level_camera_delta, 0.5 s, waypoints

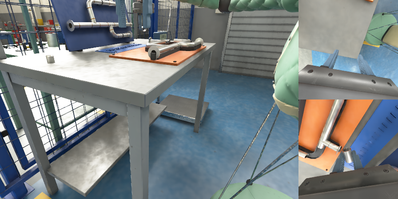R -33 30 1027, 0 100 1, -96 0 -29, 24. L -37 2 444, 0 100 0, 88 0 -47, 60. Camera 943, 0 43 90, 100 -1 0

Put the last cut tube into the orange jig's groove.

R614514526499580500476 L500500501
